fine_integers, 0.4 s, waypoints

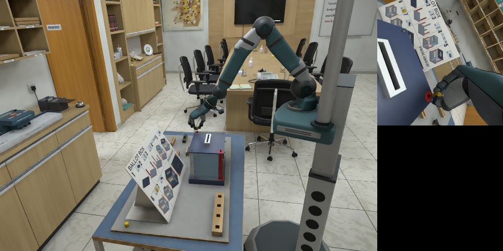R 536 218 232, 20 -18 -96, 72 69 2, 9, tips 16 32 124, 21 55 126, 5 58 125. Base. Camera -136 1274 807, 52 -75 -41, -83 -55 -4
53642,21836,23213,11305,26496,-1317,931,1557,3205,12402,2143,5470,12603,460,5802,12488,0,0,0

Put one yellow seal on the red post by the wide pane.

53490,22131,22019,11196,26530,-1318,0,1519,3996,12175,2095,5111,12438,457,5271,12295,22,1,1
